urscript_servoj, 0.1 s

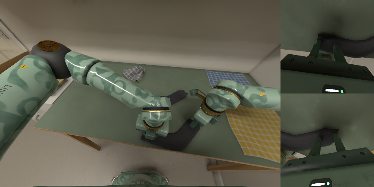R joints 105 66 -109 135 -129 93 3, 375 -261 822, -1 0 -100, 63 -77 -1, 39. L joints 108 1 -107 116 -117 86 -104, 323 -42 822, -1 0 -100, -24 -97 0, 40. Torso joints 224. Base. Head 0 50. Camera 194 0 1253, 64 0 -77, 0 -100 0
servoj([1.8408, 1.1544, -1.8996, 2.3592, -2.2461, 1.6158, 0.0547]) # right
rq_move(165) # right
servoj([1.8870, 0.0125, -1.8753, 2.0226, -2.0471, 1.4925, -1.8200]) # left
rq_move(163) # left
set_torso([0.224])
set_base([0.000, 0.000, 0.0000])
set_head([0.0004, 0.8743])

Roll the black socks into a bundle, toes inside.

servoj([1.8352, 1.1545, -1.9013, 2.3586, -2.2521, 1.6098, 0.0584]) # right
servoj([1.8830, 0.0110, -1.8788, 2.0240, -2.0529, 1.4887, -1.8145]) # left
